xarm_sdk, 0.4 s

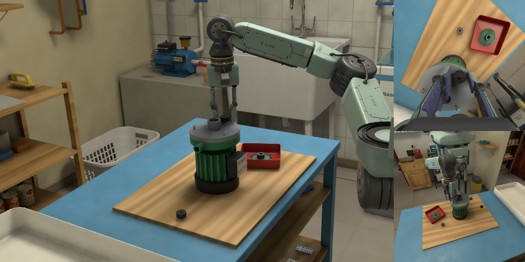R 688 -259 205, 0 0 -100, -89 -45 0, 35. Base. Camera 170 943 676, 42 -83 -37, -90 -43 -6
arm.set_servo_cartesian([688.1, -259.3, 205.2, -180.0, 0.0, -63.0])
arm.set_gripper_position(245)
base.move(0.0, 0.0, 0.0)

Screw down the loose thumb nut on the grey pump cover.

arm.set_servo_cartesian([688.1, -259.6, 204.6, -179.9, 0.0, -25.7])
arm.set_gripper_position(0)
base.move(-0.1, -0.2, 0.0)
